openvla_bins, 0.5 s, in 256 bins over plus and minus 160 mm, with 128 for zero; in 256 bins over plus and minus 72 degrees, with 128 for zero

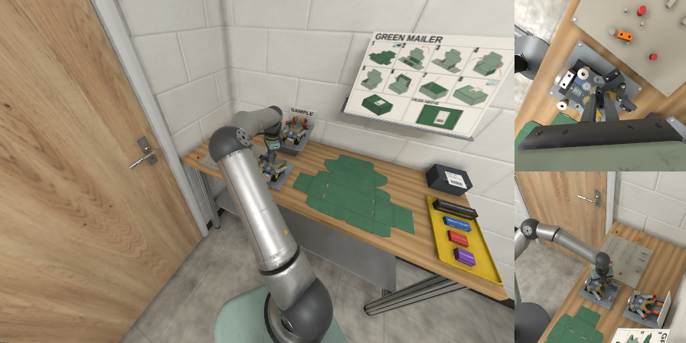R 65 -66 854, 0 72 69, -21 -68 70, 14. Base. Head -21 44. Camera 627, 0 -72 -69

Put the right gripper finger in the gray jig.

170 126 123 128 189 187 0 128 128 128 128 128
